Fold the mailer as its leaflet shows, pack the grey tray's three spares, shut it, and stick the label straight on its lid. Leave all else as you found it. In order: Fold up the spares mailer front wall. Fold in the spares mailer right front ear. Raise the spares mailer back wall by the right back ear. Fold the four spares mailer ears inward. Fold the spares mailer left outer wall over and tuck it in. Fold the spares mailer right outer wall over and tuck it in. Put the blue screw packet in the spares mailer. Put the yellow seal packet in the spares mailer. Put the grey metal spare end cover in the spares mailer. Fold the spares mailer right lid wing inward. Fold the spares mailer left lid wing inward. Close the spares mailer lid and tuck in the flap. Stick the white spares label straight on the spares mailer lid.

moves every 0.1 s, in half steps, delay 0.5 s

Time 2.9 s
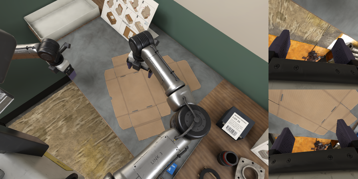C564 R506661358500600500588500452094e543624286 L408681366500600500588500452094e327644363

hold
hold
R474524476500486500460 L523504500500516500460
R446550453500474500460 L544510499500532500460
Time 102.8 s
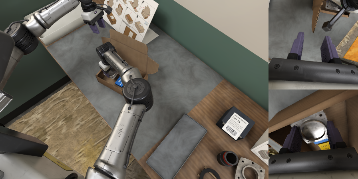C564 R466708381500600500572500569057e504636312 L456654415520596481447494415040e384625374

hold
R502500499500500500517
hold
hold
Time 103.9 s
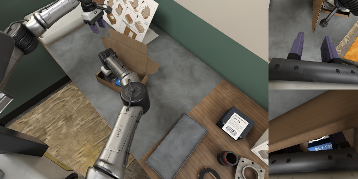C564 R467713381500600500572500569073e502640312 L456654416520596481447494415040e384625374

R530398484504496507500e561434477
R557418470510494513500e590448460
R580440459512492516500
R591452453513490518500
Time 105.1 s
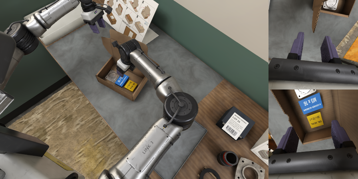C564 R496674365478596516563501578074e543622286 L456654416520596481447495415040e384625374

R586460476510490517500
R581464510507494515500
R566470551503496512500
R550478584498498508500
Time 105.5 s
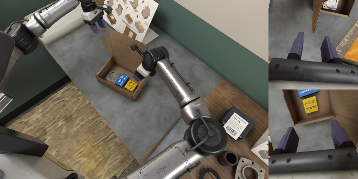C564 R513666356466591523558501582074e556622266 L456654416520596481447495415040e383625374

R531486579495500503500e457490584
R512494544e473490549
Re492496514
R500502500
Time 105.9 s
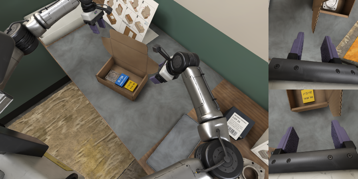C564 R532658355453584526552502585074e558624262 L456654415520596481447495415040e384625374

R498500501500500500500
hold
R495508503500500500466 L502514496
R485524507 L508542490
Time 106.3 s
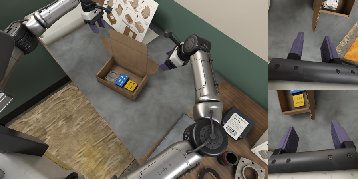C564 R537656366451584524552505585074e552623273 L456654416520596481447495415040e384625374

R476538510 L510562485500498500500
R474542511 L510568485
R475540513 L507552489
R475540513e492512507 L504528495
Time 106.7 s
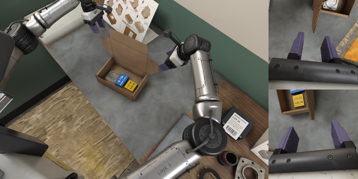C564 R536656366451584524552505585074e552623273 L456654416520596481447495415040e383625374

R480530510
R490514503
hold
R502500499
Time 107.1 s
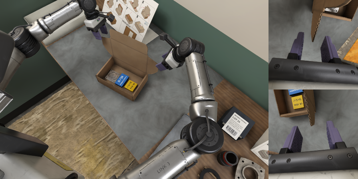C564 R531664368451584524552505586042e550627275 L458668412520596481448494415040e383633374

hold
hold
hold
L500498500
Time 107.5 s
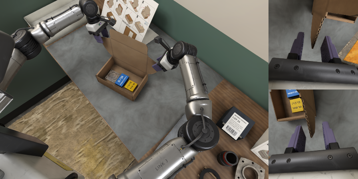C564 R528668369451584524552505585040e550628276 L458668412520596481448495415040e382633374

hold
hold
hold
R500500500500500500460 L500500500500500500460
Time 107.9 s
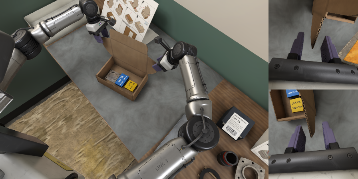C564 R528668369451584524552505585040e550628276 L458668412520596481448495415040e382633374

hold
hold
hold
hold
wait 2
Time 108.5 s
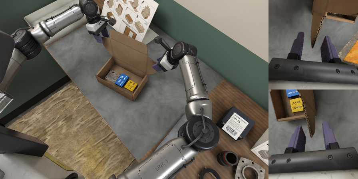C564 R528668369451584524552505585038e550628276 L458668412520596481448495415040e382633374

hold
hold
hold
hold
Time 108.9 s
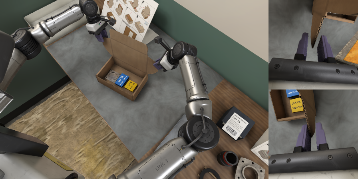C564 R528668369451584524552505585003e550628276 L458668412520596481448495415011e382633374

hold
R496500493501516497500 L497500490502486499500e476498503
R491500485502532496500 L492502484503470498500
R488500479502538496500 L491502477503462498500
R486500480502538496500 L491502477503462498500
R484500481503538498500 L492502479503462498500
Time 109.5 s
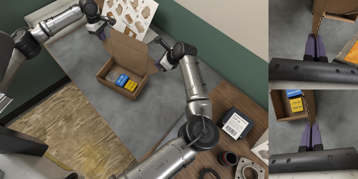C564 R528668369451584524552505586002e550628276 L458668413520596482448495415002e382633374

R484500481503538498500 L495502480503462498500
R485500486502538499500 L496502481502460499500
R485500490500538500500 L499502482500460500500
R483500491498538501500e505480492 L500502484498462501500
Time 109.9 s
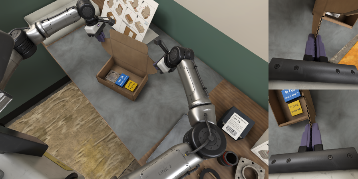C564 R527668367459584536568502573002e555626268 L457668409524596489467498406002e374634375

R481500492498538501500e500478500 L501502483498462501500
R483500494498538501500e499480503 L501502483500460500500e491496501
R481500495500538500500 L504502484500462500500
R482500497498538501500 L504502484498462501500
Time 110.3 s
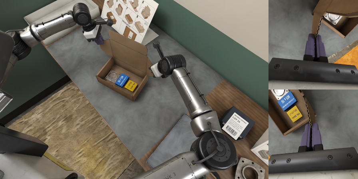C564 R523668363472584547586499552002e557624263 L455668405528596499494501400002e368636375

R482502497498538501500 L506502483498462501500
R480502498500538500500 L506502483500462500500
R477502497502538499500 L506504483502462499500
R477504497503538498500 L505504481502462496500
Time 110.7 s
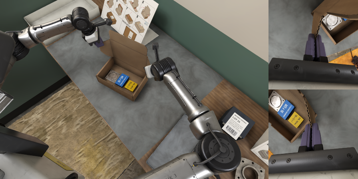C564 R520668362486584553596499526002e557620263 L456668402527596506521501402002e366635375

R476506496506538499500 L507506480506462494500
R476508496508536498500e486506527 L505508478508462493500
R475508494510534497500e484504528 L505508478509464492500e502508499
R475510494512534497500e483510529 L504510476510466489500e499510498
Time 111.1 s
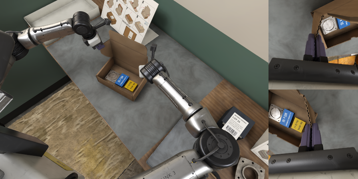C564 R516668361502583556600499499002e556619266 L457668398525596514547501412002e366636375

R475512494514534496500 L503512477511468487500e499510498
R476516491517530494500 L502514476514470485500e495520496
R477518488522526494500 L499518475516472484500e492524495
R477524486525522492500 L498522473521476480500
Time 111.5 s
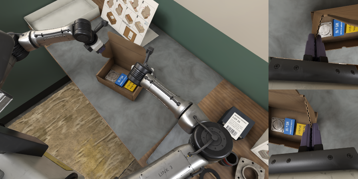C564 R511669360521579558595498469002e553621271 L458669393524593527571502430002e367638374

R478526483529518490500 L493526474523482479500
R481532481529510487500 L490530476527490479500
R485534479529502482500e487538510 L488532477531496481500
R487538478531500481500 L487534478531500481500
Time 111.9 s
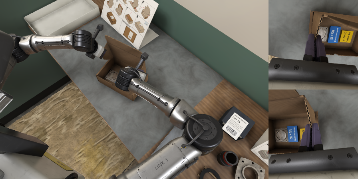C564 R507671359536570561586499450002e549625277 L458671389525588540584501446002e366641374

R488538479531498481500 L488536479531502481500
R491540482530496480500 L488536484533504485500
R494538483525496480500e487536505 L489534486529504487500e479530485
R496526489515496486500 L493522492519504493500
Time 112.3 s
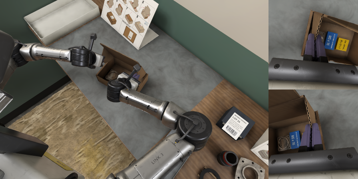C564 R503677355549551571581504441002e547634280 L457677384533574558589496455002e361649372

hold
L501500502
hold
L500498500500500500514
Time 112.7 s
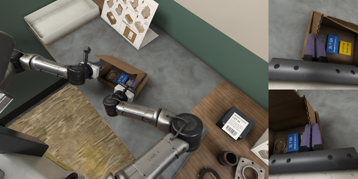C564 R500685351553524581583504444002e544642281 L454685379543551574588496452002e356657368

hold
hold
hold
hold
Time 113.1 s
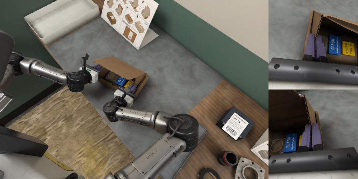C564 R500686350554520582583504445002e543643282 L454686379544548575587496451002e355658368

hold
L498498497
L481486476
L461472463
L438476486
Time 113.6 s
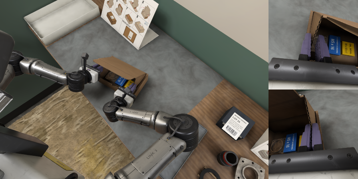C564 R500686350553520582583504445002e543643282 L454686379545548575587496451016e355657368

L429490522e422474491
L448500526e442476493
L478500511
hold
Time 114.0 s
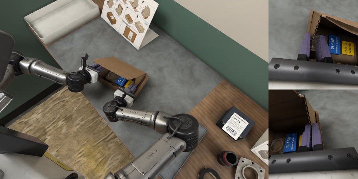C564 R500686350553520582583504445002e543643282 L451684376545548575587496451016e352657367

hold
hold
L488476503497510511540
L477450504496520524540
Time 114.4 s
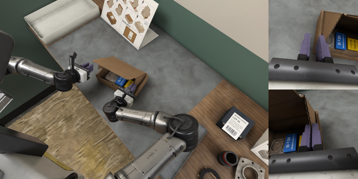C564 R500686350553520582583504445002e543643282 L440681378545548575587497451016e341653366

L469436507496526528540
L474440504496526528540
L482440501495526526540
L491440501496526528540e490434506
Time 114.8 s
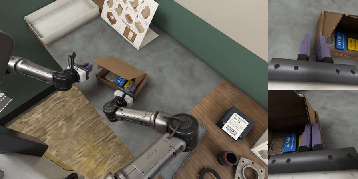C564 R500686350553520582583503445002e543643282 L440681378545549575587497450016e340651366

L504440500496526528540
L519440496496526528540
L531442493493524527540
L539446491494524529533
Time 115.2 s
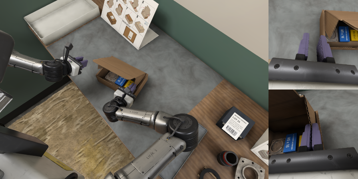C564 R500686350553520582583504445002e543643282 L435669379547560565576511436030e333638367

L547454488496526528500
L552462490496526528500
L559474490495526526500
L566484489495526526500e584462512
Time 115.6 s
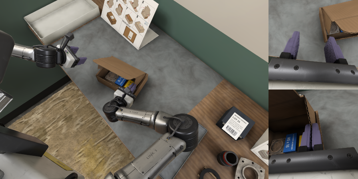C564 R500686350553520582583503445002e543643282 L436656379545571555559523422066e337626370

L570496488496526528500
L573502489496524528500
L574506488495524526500
L576508487497526525500
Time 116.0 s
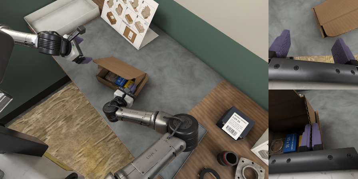C564 R500686350553520582583503445002e543643282 L448646376537582543535530411094e351617374

L575518485498524524500
L570526481497520523500
L540530478498512513500
L507528477
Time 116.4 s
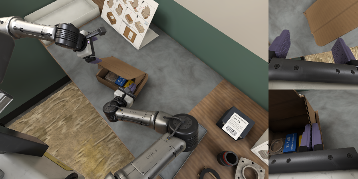C564 R500686350553520582583503445002e543643282 L461646374528589535515532406094e371612375

L486530476503500498500
L483532475509500495500
L484534477515500491500
L486536480521500488500e488510503
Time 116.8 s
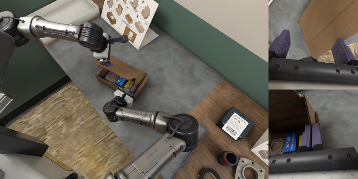C564 R500686350553520582584503445002e543643282 L476651370517594529493531405094e388612373

L489538486526500485500
L492538491527500484500
L495538496526500485500
L500536500522500487500
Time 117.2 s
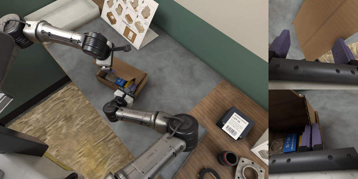C564 R500686350553519582583503445002e543644282 L474657365521591535494536407094e386615374

L503534505515500493500
L506530510
L503520510
hold
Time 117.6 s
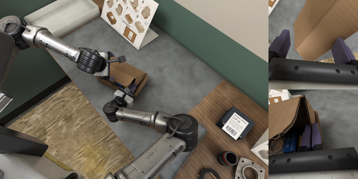C564 R500686350554519582583503445002e543644282 L472664362531581550499553415094e384619374

hold
hold
R500502500499500503540 L495488496
R500502500499500503540 L493472492
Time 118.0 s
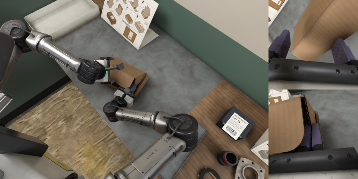C564 R500686350554520582583503445002e543643282 L473669363533577555501558418094e385622374

R499500498498500501540 L493466492
R497500495497500502540 L495468496
R482494471498500504540 L499480498
R472488449498496504540
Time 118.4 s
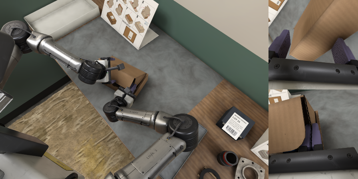C564 R500686350553520582583503445002e543644282 L473669363533577554501557418094e385622374

R488490453491488508540e522486475
R517496474484482512540e540462457 Le500494500
R533498489479478515540
R535500493479476515540
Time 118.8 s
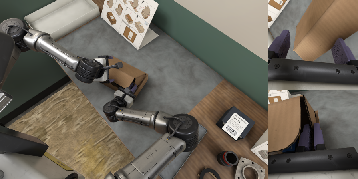C564 R500686349553521582583503445017e543644281 L471663362533577555501558418094e384619374

R535502493479476515537
R535502493477476516500
R535502493478476518500
R535502493480476517500e529450436
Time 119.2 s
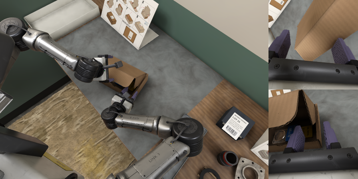C564 R499684341544531584588505452053e550638273 L471662362533577555501558418094e384618374

R537508503479476515500
R541514517482480513500
R541526545489488509500
R534534561
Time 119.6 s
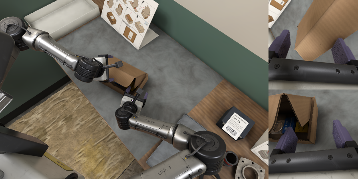C564 R507685340522550584595510469093e559629259 L472662362533577555501558418094e384618374

R520524549498498501500e489506532
Re495498515
hold
hold
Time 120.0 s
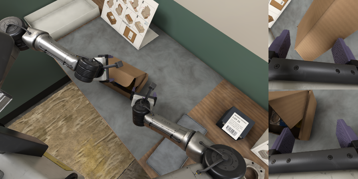C564 R514687342507560579597516480094e561623253 L472662362533577555501558418094e384618374

R499512505
R496524509500502500500 L500502500
R497530507 L502508503
R498528501 L503518510498500501500
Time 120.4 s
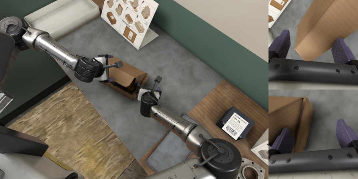C564 R518691349505562579597516481094e560623256 L472662362533577555501558418094e384618374

R500520500 L507534512490500506500
L506548510478500513500
L506550510471500518500
L506542510469500519500
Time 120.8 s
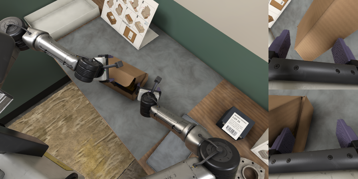C564 R518695351506562579597516480094e559626258 L472663362533577555501558418094e384618374

R496514498 L503536510467500520500e517510497
L503532510467500520500
L504528511469498519500
L504528511473498516500
